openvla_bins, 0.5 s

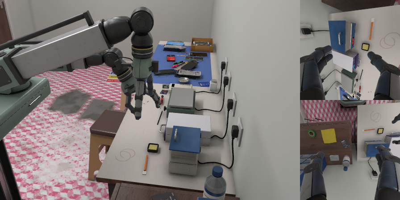R -21 5 847, 0 88 48, 16 -47 87, 126, tips 0 -75 146, 12 74 147, -12 74 147. L -15 34 1125, 51 80 32, -84 38 38, 88, tips 0 53 146, 12 -52 147, -12 -52 147. Camera 1569, 0 -88 -48

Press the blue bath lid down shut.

done
